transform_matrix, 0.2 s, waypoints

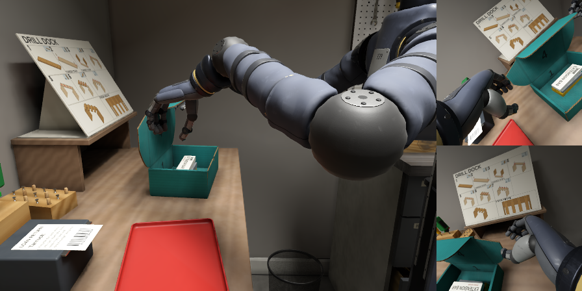R 691 -213 177, 18 81 -56, 98 -13 13, 31, tips 15 24 124, 21 70 125, 4 70 125, -12 70 121, -28 72 109. L 569 174 180, 24 -15 -96, -94 20 -27, 36, tips 15 -21 124, 21 -72 125, 4 -73 125, -12 -73 121, -27 -75 109. Base. Camera 333 835 339, 19 -94 -27, -98 -20 0
right matrix: -0.035 0.982 0.184 0.691 0.571 -0.131 0.810 -0.213 0.820 0.134 -0.556 0.177; gripper: 0.031; thumb: 0.015 0.024 0.124; index: 0.021 0.070 0.125; middle: 0.004 0.070 0.125; ring: -0.012 0.070 0.121; little: -0.028 0.072 0.109
left matrix: -0.228 -0.943 0.241 0.569 -0.969 0.196 -0.150 0.174 0.095 -0.268 -0.959 0.180; gripper: 0.036; thumb: 0.015 -0.021 0.124; index: 0.021 -0.072 0.125; middle: 0.004 -0.073 0.125; ring: -0.012 -0.073 0.121; little: -0.027 -0.075 0.109
base: 0.000 0.000 0.000

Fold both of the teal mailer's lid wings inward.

right matrix: -0.030 0.981 0.191 0.692 0.570 -0.140 0.809 -0.213 0.821 0.133 -0.556 0.176; thumb: 0.015 0.024 0.125
left matrix: -0.183 -0.954 0.237 0.585 -0.955 0.115 -0.275 0.177 0.235 -0.277 -0.932 0.180; gripper: 0.035; index: 0.021 -0.073 0.125; middle: 0.004 -0.072 0.125; ring: -0.012 -0.072 0.121
base: 0.000 0.000 0.001
